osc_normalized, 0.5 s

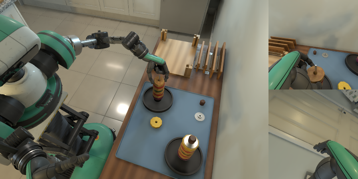R 505 -250 460, 93 32 17, 34 -93 -11, 96, tips 15 -12 123, 21 106 124, 4 106 125, -13 107 122, -28 104 102. L 534 275 170, 28 -50 -82, -87 -49 0, 30, tips 16 -16 124, 16 -76 125, 6 -45 64, -10 -42 58, -22 -41 52. Base. Camera 641 -253 855, -24 53 -82, 94 34 -6

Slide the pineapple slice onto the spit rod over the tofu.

[0.000, 0.000, 0.000, 0.000, 0.000, 0.000, -1.00, 0.000, 0.000, 0.000, 0.000, 0.000, 0.000, 0.000, 0.000, 0.000, 0.000, 0.000, 0.000, 0.000, 0.000, 0.000, -0.056, -0.057, 0.298, 0.050, 0.057, 0.177, 0.15, 0.000, 0.063, 0.001, -0.001, -0.072, -0.001, 0.000, 0.004, 0.028, 0.001, 0.001, 0.016, -0.004, -0.003, 0.011, 0.000, 0.000, 0.000]
